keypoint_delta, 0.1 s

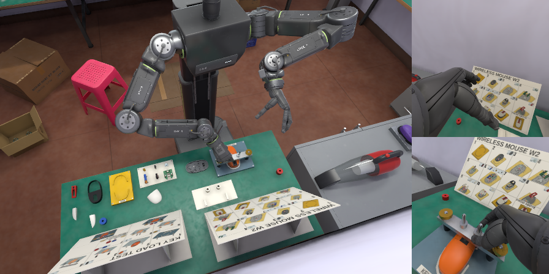R 115 947 446, 39 90 17, 40 0 -92, 6, tips 14 27 104, 14 52 105, 6 38 53, -8 36 47, -18 35 43. L 224 657 437, -42 66 -62, -81 5 59, 81, tips 13 10 103, 18 -89 104, 3 -89 105, -11 -90 102, -24 -88 86. Base. Camera 1028, 0 87 50, 100 0 0

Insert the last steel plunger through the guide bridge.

R500501500502499495498499505t500506498i500494498m500500500r500499500l501499501 L500500500 B500500500
